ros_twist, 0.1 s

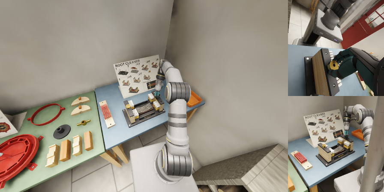R 465 -72 143, 0 0 -100, -77 63 0, 23, tips 11 22 104, 20 58 105, 6 57 105. Base. Camera 18 140 658, 66 -16 -74, -23 -97 0

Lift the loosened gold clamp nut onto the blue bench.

twist: {linear: {x: -0.001, y: 0.003, z: 0.011}, angular: {x: 0.00, y: 0.00, z: 0.00}}
gripper: {position: 0.009}
thumb: {thumb_x: 0.000, thumb_y: 0.000, thumb_z: 0.000}
index: {index_x: 0.000, index_y: 0.000, index_z: 0.000}
middle: {middle_x: 0.000, middle_y: 0.000, middle_z: 0.000}
cmd_vel: {linear: {x: 0.000, y: 0.000}, angular: {z: 0.00}}
